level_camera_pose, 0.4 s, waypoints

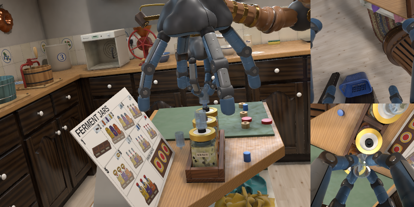R 124 258 1022, 1 100 1, -86 0 51, 27, tips 0 -24 179, 23 0 179, 0 23 180, -24 0 179. L 66 146 576, 0 100 0, -24 0 97, 195, tips 0 110 179, 110 0 179, 0 -110 179, -110 0 179. Base. Camera 491, -4 26 96, 99 14 0
R531564506501600501414500551027t500500500i500500500m500500500r500500500 L516537394500600500476500597195t500500500i500500500m500500500r500500500 B500500500

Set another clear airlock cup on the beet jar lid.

R528567498500600500413500549013t500509495i488500494m499486493r515500493 L517537394500600500476500597195
